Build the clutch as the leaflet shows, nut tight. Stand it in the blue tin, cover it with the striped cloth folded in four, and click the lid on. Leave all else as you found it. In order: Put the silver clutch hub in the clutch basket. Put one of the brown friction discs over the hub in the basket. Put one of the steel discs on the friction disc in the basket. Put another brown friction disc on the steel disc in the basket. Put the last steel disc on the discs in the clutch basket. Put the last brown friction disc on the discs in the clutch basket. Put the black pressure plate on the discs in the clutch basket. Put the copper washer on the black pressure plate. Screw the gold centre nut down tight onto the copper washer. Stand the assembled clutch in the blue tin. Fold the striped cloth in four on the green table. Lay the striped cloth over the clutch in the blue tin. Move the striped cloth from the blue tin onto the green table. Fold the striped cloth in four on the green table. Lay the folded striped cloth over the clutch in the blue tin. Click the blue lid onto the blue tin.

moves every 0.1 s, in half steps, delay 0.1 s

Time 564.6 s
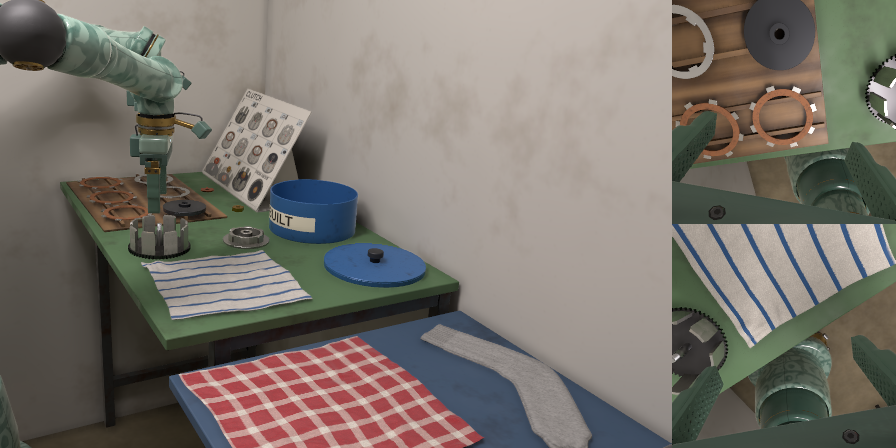C519 R429597544500600500513500401110e402520481 L401589636501600500514500401110e342536678

hold
R498500500
R495500505502502502500
R489500510507508505500
R482498517511514507500e499498494 L498498498
R475498524515520510500e499498492
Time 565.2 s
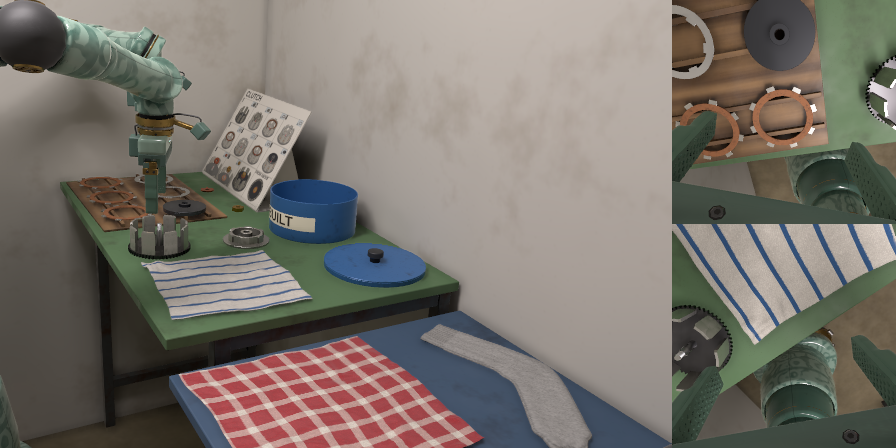C519 R427597546498600504508504400110e402521481 L401590636501600500514500401110e342536678

R468496533520524513500e498500488 L498498500
R463492539525530519500e500506488
R458486546527536525500e498504482
R454480550528544531500e497506480
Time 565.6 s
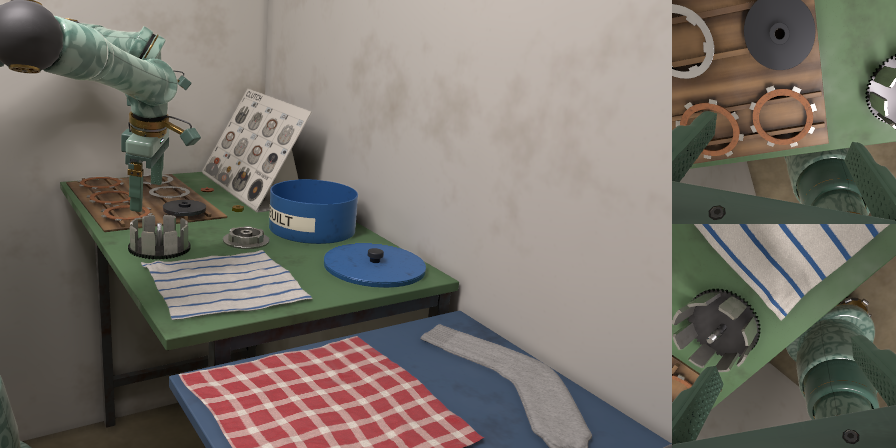C519 R419596555488597522485520403110e401521478 L401590636501600500514500401110e342536678

R451472555531550536500e497508478
R451466559532556542500e497510474
R454452565533562550500e497510476
R458440564532568558500e497514476
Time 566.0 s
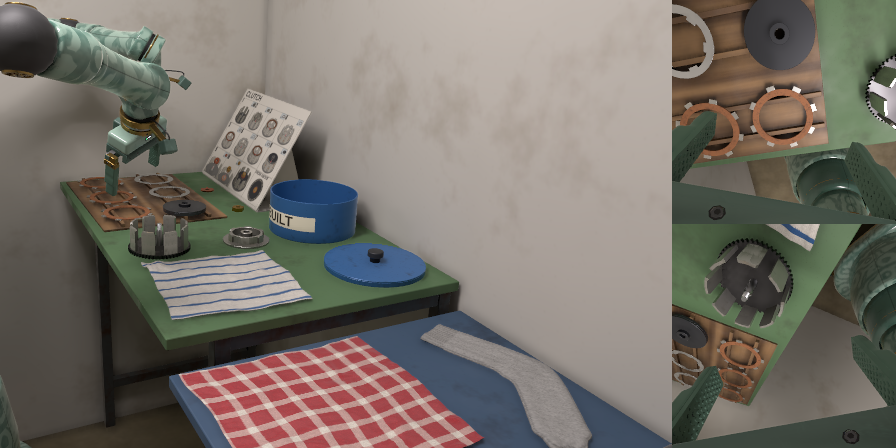C519 R410589567476583550443530424110e401523474 L401589636501600500514500401110e342536678

R466430561531572566500e494510471
R475422558530576577500e494512471
R489416552529578585500e494514471
R504412542529580595500e491516465
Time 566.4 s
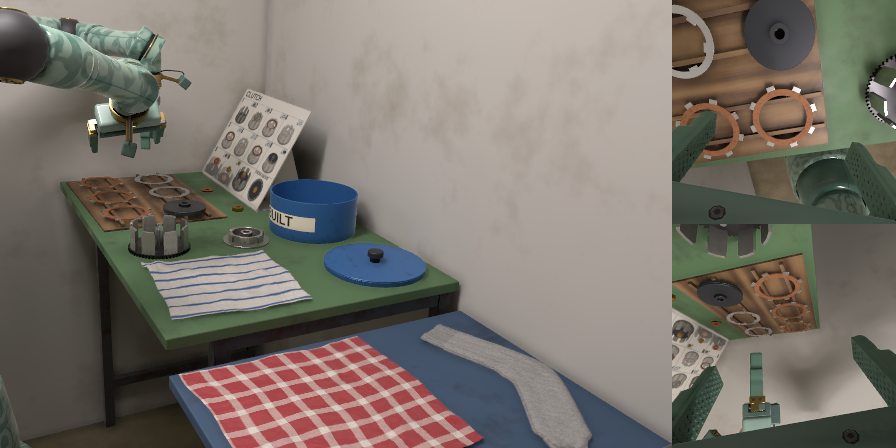C519 R405573579475555580404499471110e400524469 L401590636501600500514500401110e342536678

R518412532526580603500
R533420520525580612500
R547434508524580618500
R564450494524580622500
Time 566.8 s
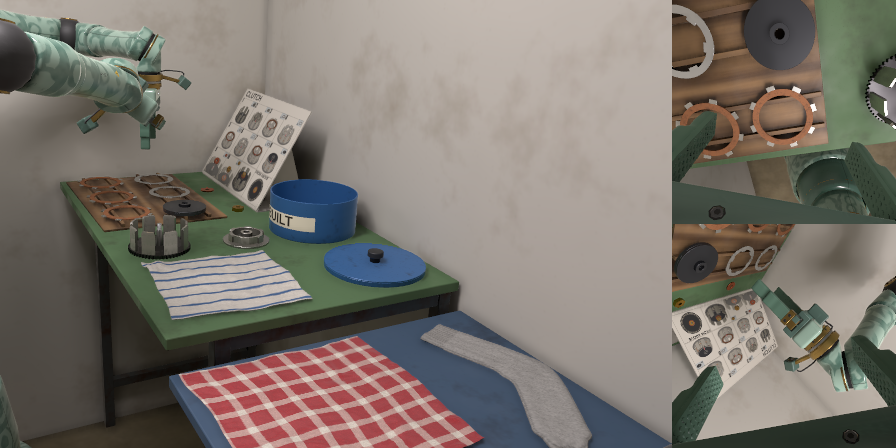C519 R413556584501524597439423519110e398527462 L401589636501600500514500401110e342536678

R580466481526582618500
R596486467525584610500
R603506452522584602500
R597530439519582598500e492528483
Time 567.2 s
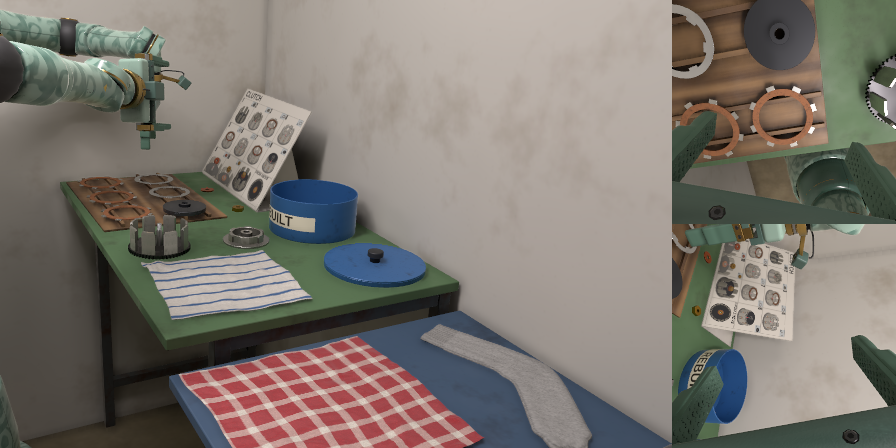C519 R430554577537521591514402517110e396530458 L401589636501600500514500401110e342536678

R581552427515580595500e492530485
R558568418510578591500e492526487
R533578411506576588500e492520487
R508582410501572585500e492518489
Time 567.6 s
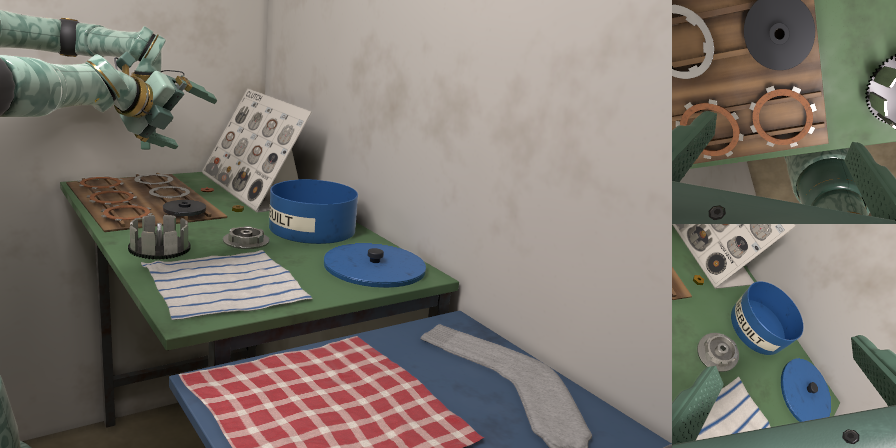C519 R443567561560546566572433482110e394535455 L401589636501600500514500401110e342536678

R486582411496568579500e492518489
R468576413493562571500e493516491
R455568417489556566500e493514491
R443558421486550560500e493514491
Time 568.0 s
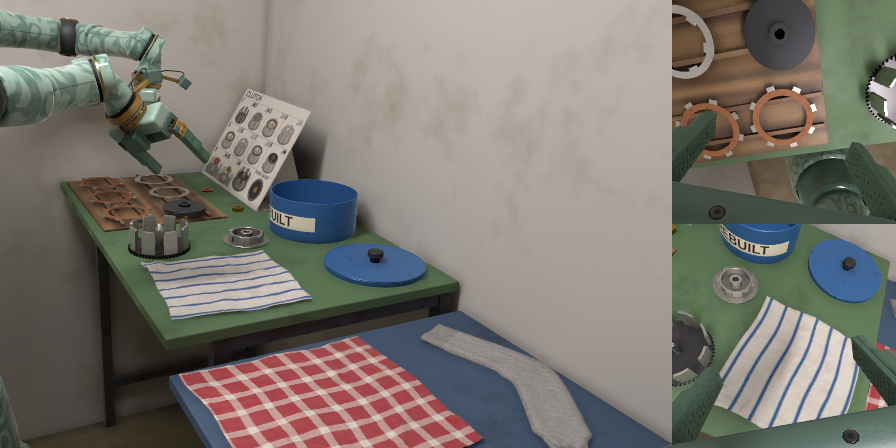C519 R437582543550578538581474447110e392539452 L401589636501600500514500401110e342536678

R438548428483544555500e493514491
R435538434483538551500e495510495
R438526442482532545500e495508495
R443518447483526537500e495510495
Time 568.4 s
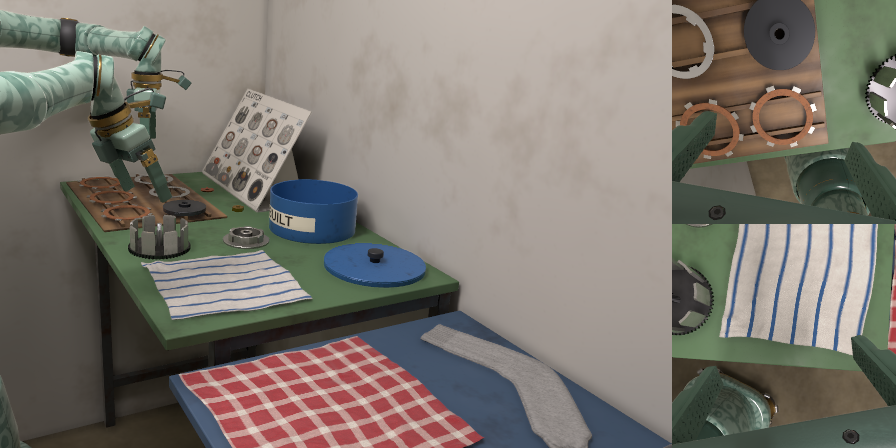C519 R424591529526595518568495427110e390541450 L401589636501600500514500401110e342536678

R447510453484522532500e495508495
R454506460486518528500e496506497
R461504467487514522500e498504500
R468502472488510518500e498506498
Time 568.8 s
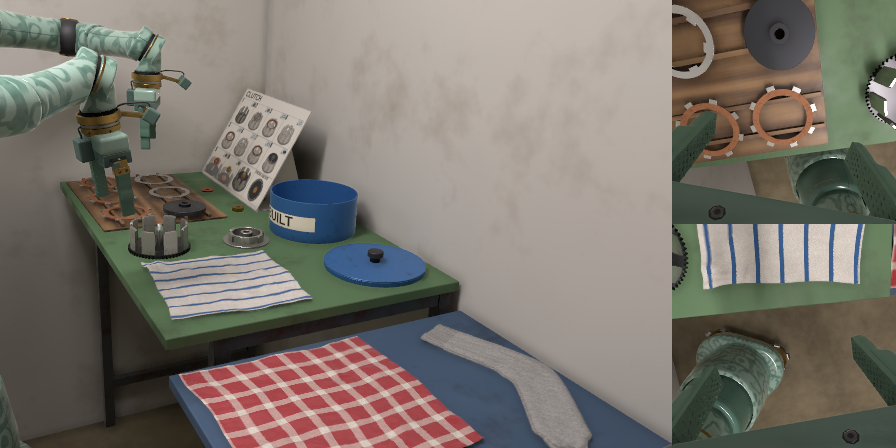C519 R414592520508600506558500419110e389543448 L401589636501600500514500401110e342536678

R475500477490508513500e497506496
R482498484493506511500e498502498
R487498490495502507500
hold
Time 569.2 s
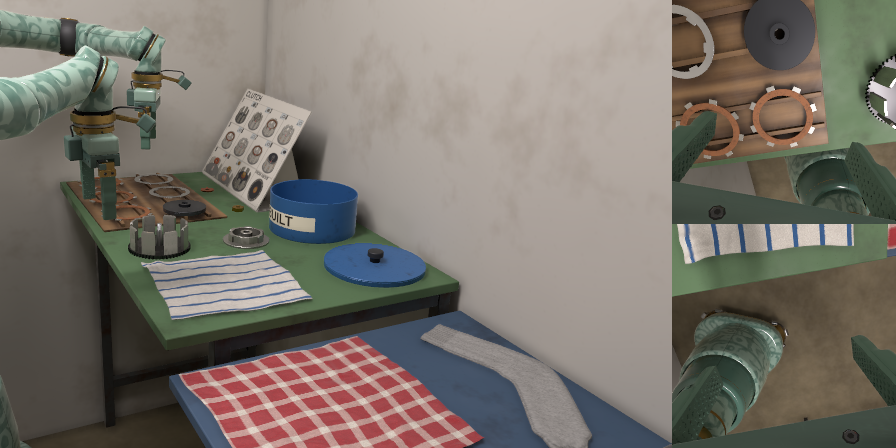C519 R410592517500600500555500416110e389543448 L401589636501600500514500401110e342536678

R498500498
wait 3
R498498500
Re502504500 L500498500e500504502
R500498500e506508499 Le502508502
